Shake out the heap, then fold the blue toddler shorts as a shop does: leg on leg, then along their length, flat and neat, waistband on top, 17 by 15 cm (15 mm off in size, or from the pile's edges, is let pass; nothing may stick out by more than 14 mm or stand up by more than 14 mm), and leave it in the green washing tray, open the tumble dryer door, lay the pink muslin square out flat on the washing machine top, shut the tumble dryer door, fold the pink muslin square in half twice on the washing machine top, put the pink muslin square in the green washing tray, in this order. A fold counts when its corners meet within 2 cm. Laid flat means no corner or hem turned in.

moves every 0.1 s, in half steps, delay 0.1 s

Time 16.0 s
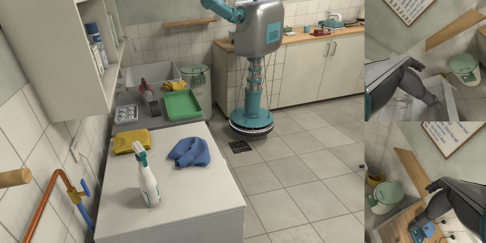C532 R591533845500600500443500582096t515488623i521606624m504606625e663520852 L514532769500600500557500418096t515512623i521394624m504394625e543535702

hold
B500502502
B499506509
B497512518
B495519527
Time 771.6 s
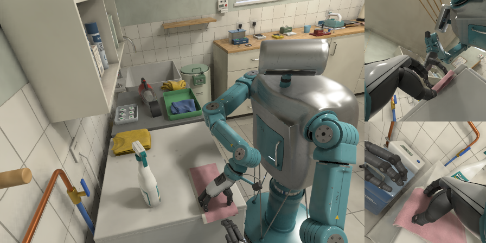C532 R512674379499600500402499483070t515505625i521589625m504589625e520625455 L518678358470519593503598481050t515485625i521421625m504420625e583669343

L499510524508500501500
L498510529510502503500
Rt501499499 L496508531510500503500
L496504531508500501500
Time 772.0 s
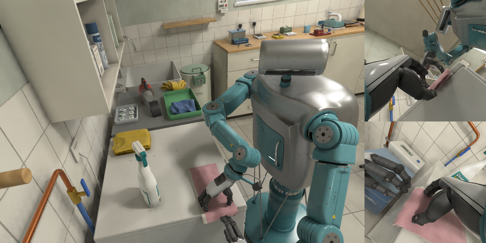C532 R512674379499600500402499483070t515504625i521589625m504589625e520625455 L517680364470512595502599488050t515485625i521421625m504420625e584672347

L498504531506500501500
L498504531
L496502529502500500500
L497500525502500500500
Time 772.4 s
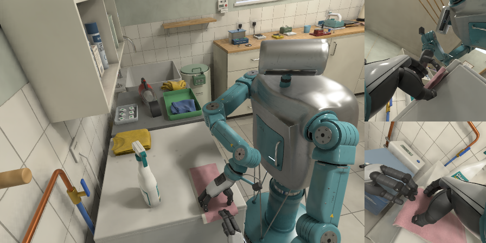C532 R512674379499600500402499483070t515504624i521589625m504589625e520625455 L517680370470509595502600491050t515485625i521421625m504420625e585675350

Rm500501500 L498500518
Rt500500501 L500500512
L499502506
hold
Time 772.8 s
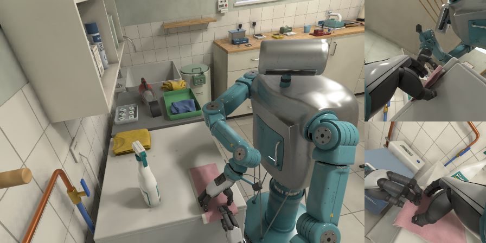C532 R512674379499600500402499483070t515504624i521589625m504590625e520625455 L516680373470508595501600492050t515485625i521421625m504420625e586677351

L500500500
hold
hold
hold
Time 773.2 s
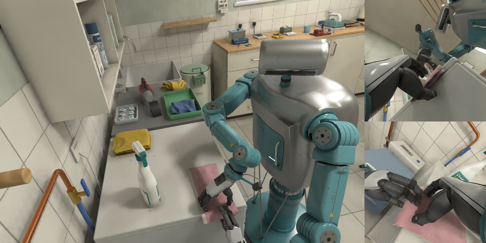C532 R512674379499600500402499483070t515504625i521589625m504590625e520625455 L516680373470508595501600492050t515485625i521421625m504420625e587677351

hold
L500496500
L498492500
L498490498
L500490498
L500488498498498500500
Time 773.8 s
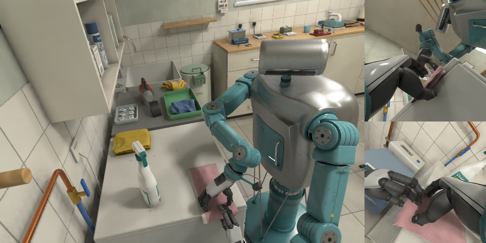C532 R512674379499600500402499483070t515504625i521589625m504590625e520625455 L516678373470508595502600492050t515485625i521421625m504420625e587677351

L500488498
L499488496500500500500
L501488494e503504504
L501488494
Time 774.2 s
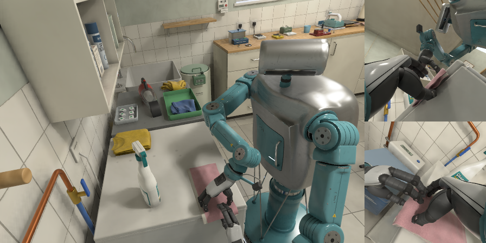C532 R512674379499600500402499483070t515504625i521589625m504590625e520625455 L516676372470509595501600491050t515485625i521421625m504420625e588677351

L502490498
L500490498
L500494498
Rt501500499 L500496498
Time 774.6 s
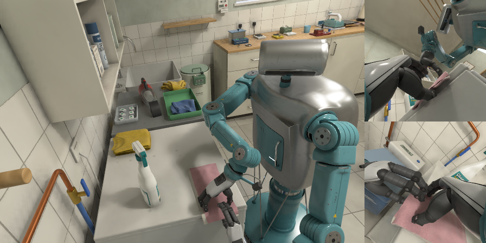C532 R512674379499600500402499483070t515504625i521589625m504590625e520625455 L516674372470509595502600491050t515485625i521421625m504420625e589677350

hold
L500498500
hold
Rm500499500
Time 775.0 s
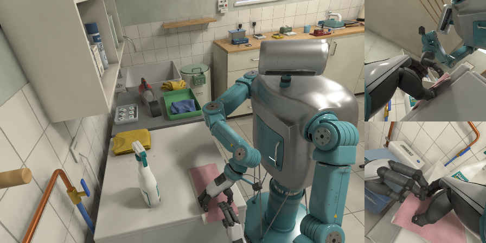C532 R512674379499600500402499483070t515504624i521589625m504590625e520625455 L517673371470509595501600491050t515485625i521421625m504420625e589677350

hold
Rt500500501
hold
Rm500500501 Lt500495500i500505500m500505500
L498502502
L498504502i500505500m500505500
L498506502t500496500i500505500m500505500
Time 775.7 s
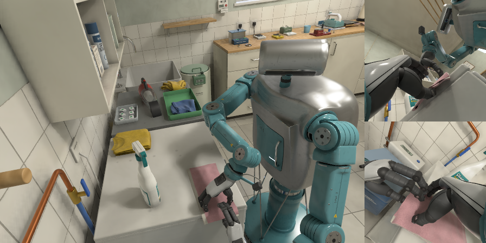C532 R512674379499600500402499483070t515504624i521589625m504589626e520625455 L516673372470509595501600491041t516481625i521426625m504425625e589677351

Rm500500499 L499506504t500496500i500505500m500505500
L499506504t500496500i500505500m500505500
L501506504t500495500i500505500m500505500
L500504502t499495500i500505500m500505500
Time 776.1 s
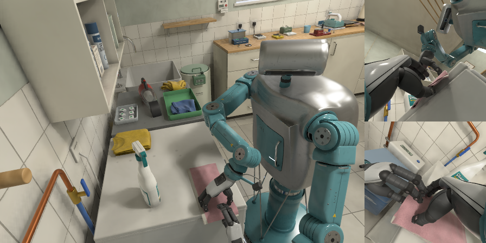C532 R512674379499600500402499483070t515504624i521589625m504589625e520625455 L516675372470509595501600491031t516477625i521431625m504431625e589677351

Rt501500500 L500504502t499495500i500505500m500505500
L498506500t500495500i500505500m500505500
L498506500t500494500i500505500m500505500
L500506500t500495500i500505500m500505500
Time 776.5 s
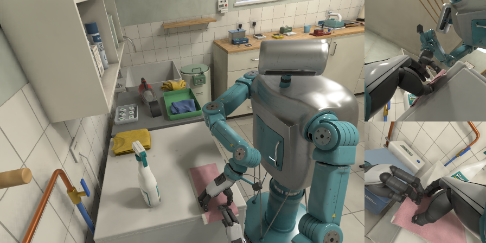C532 R512674379499600500402499483070t515504624i521589625m504589625e520625455 L516676373470509595501600491019t515471625i521438626m504437625e588677352

Lt500494500i500506500m500505500
L500504500t500494500i500506500m500505500
L500506500t500494500i500506500m500505500
Rt501499500 L500506500t500494500i500506500m500505500
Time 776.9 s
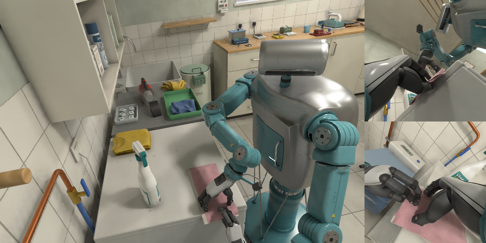C532 R512674379499600500402499483070t515504624i521589625m504589625e520625455 L516677373470509595501600491006t515465625i521444626m504443626e588678352

L498504500t500494500i500506500m500506500
L498504500t500493500i500506499m500506500
Lt500492499i500506498m500506499
Lt500495499i500505499
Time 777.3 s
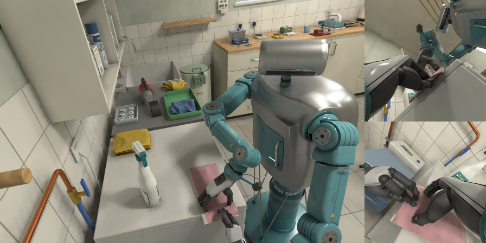C532 R512674379499600500402499483070t515504624i521589625m504589625e520625455 L516677372470509595501600491000t515461626i522447626m504447627e587677352

Lt501484494i498512496m501506497
Lt503472488i497520492m501510495
Lt504463481i496526487m501513492
Li497525488
Lm501512493
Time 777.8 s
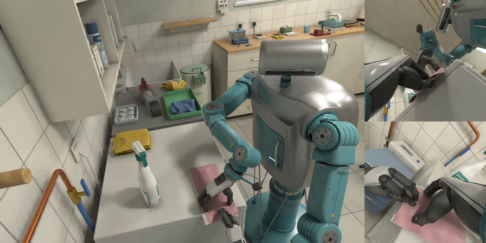C532 R512674379499600500402499483070t515504624i521589625m504589625e520625455 L516677373470509595501600491000t515461626i522449626m504449626e587677352

L500502502
hold
hold
R500494500t500498500i500502500m500502500
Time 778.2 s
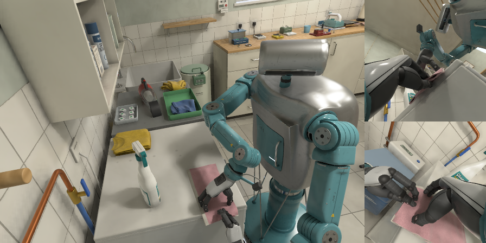C532 R512674379499600500402499483070t515504624i521589625m504589625e520625455 L516677373470509595501600491000t515461626i522449626m504449625e588677352

R500484502t500497500
R501470504 L500500502
R499460508500496502500t500499500 L500498502498500500500
R497460523500488500500e473466526 L500496502494500499500
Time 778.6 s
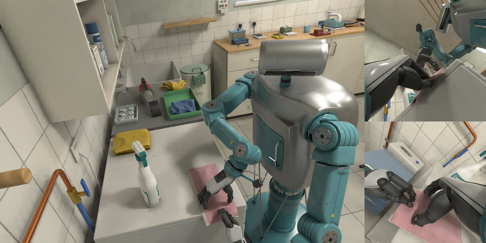C532 R512668380498600500402498482074t515502624i521591625m504591625e519622456 L516677373470509595501600491000t515461626i522449626m504449625e588678352

R493466541500482500500e458460548 L498494502492500497500
R492472558500480498500e452468561 L498494502490500497500
R492476564502482498500e457486566 L500494502492500499500
R491478566502484498500e461502568 L501494504492500499500
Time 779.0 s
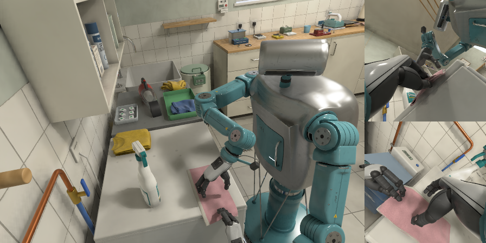C532 R511662391499600500405498469074t515502624i521591625m504591625e510616468 L516676373470516594503599484000t515461626i522449626m504449625e589677350

R491482566502484498500 L501492504492500499500
R491486566500482500500 L499492504492500499500
R490488564500480500500 L499490504490500499500
R492490560498480502500 L499488506486500498500
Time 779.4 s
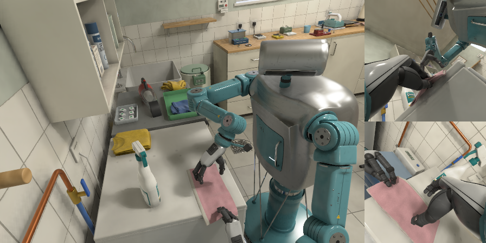C532 R509659404498600499410498457074t515502624i521591625m504591625e503617483 L516675373470522593504597478000t515461626i522449626m504449625e591676348

R492494558498478502500 L499486506483500496500
R494494559498476502500 L499484508481500496500
R494494561498476502500 L497482510482500498500
R494494561499476504500e493496586 L497482510482500498500t504464482e513484478
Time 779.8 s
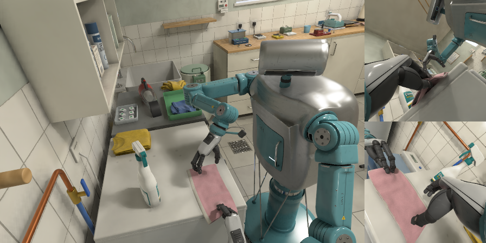C532 R507657417496600497419495442074t515502624i521591625m504591625e499618500 L516672375471535589506593465000t516460625i522449626m504450625e593674345

R492496562499478504500e498496589 L499480508481498496500t503471487i497520491m501508496
R492498562498478502500e504500590 L499480508481500496500t502478491i498515494m500506497
R492498560496476503500e510504591 L499480510481500496500t501481493i498513495m500505498
R492498558496476503500 L497480508481500496500
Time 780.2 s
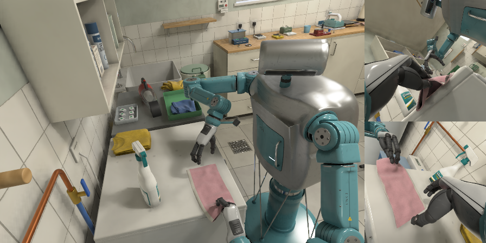C532 R506656429494600494430492429074t515502624i521591625m504591625e500617519 L515669376472548583508588452000t516460625i523449626m504451625e595670340

R491500556497478505500 L499480510481500496500
R491500554497480505500 L497480510479500497500
R491500552494482503500 L498480512477500497500
R491500552492482503500 L498478514475500497500
